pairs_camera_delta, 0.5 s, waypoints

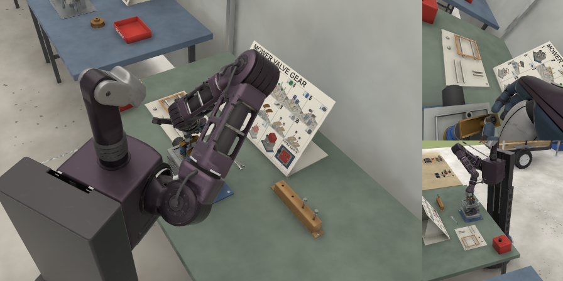R -63 -10 1279, 0 71 70, 26 -68 69, 8, tips 14 25 90, 14 55 92, 5 37 62, -9 34 55, -18 33 50. Base. Camera 1080, 1 -71 -70

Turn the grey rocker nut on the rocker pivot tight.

position x=+1 y=-1 z=+0 rotation rx=+0.3 ry=-34.7 rz=-34.5 grip=+1 thumb thumb_x=+0 thumb_y=+0 thumb_z=+0 index index_x=+0 index_y=+0 index_z=+0 middle middle_x=+0 middle_y=+0 middle_z=+0 ring ring_x=+0 ring_y=+0 ring_z=+0 little little_x=+0 little_y=+0 little_z=-1
